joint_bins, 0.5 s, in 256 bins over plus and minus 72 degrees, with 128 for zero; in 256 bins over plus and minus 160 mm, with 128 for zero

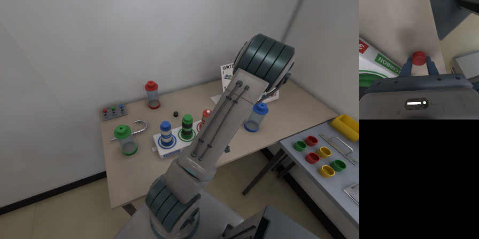R joints 98 39 14 139 29 18 -155, 148 -260 870, 28 25 -92, -64 77 1, 37. Torso joints 601. Base. Head -52 49. Camera -29 88 1609, 40 -52 -75, -79 -61 0

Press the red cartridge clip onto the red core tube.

127 103 127 128 127 149 150 62 128 128 128 128 128 128
